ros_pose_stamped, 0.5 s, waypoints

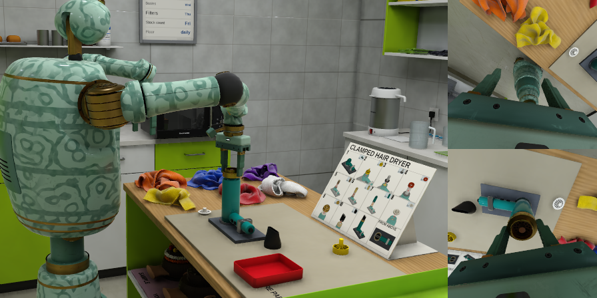R 518 -97 199, -1 0 -100, -24 97 0, 57. L 377 270 286, 0 0 -100, 26 -96 0, 86. Base. Camera -486 -1582 647, 54 82 -21, 84 -54 3
right_pose: {position: {x: 0.5182, y: -0.0971, z: 0.1986}, orientation: {x: 0.122, y: -0.993, z: 0.001, w: 0.003}}
right_gripper: {position: 0.0566}
left_pose: {position: {x: 0.3765, y: 0.2705, z: 0.2858}, orientation: {x: -0.991, y: -0.133, z: 0.002, w: 0.000}}
left_gripper: {position: 0.0856}
base: {forward: 0.0000, left: 0.0000, turn_left: 0.000}

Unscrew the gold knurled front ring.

right_pose: {position: {x: 0.5168, y: -0.0968, z: 0.1988}, orientation: {x: -0.140, y: -0.990, z: 0.003, w: 0.003}}
right_gripper: {position: 0.0686}
left_pose: {position: {x: 0.3767, y: 0.2706, z: 0.2853}, orientation: {x: -0.991, y: -0.133, z: 0.002, w: 0.000}}
base: {forward: 0.0002, left: 0.0000, turn_left: 0.000}
